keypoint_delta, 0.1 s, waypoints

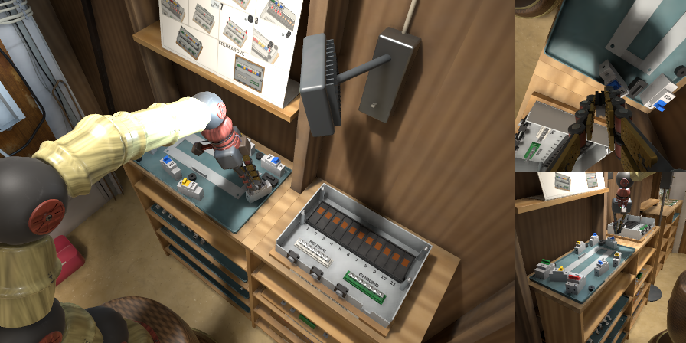R -26 802 587, 33 94 0, 5 -2 100, 13. Base. Camera 919, -1 79 61, 100 1 0

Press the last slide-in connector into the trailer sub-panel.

R559501429499497495505499469 B500501500
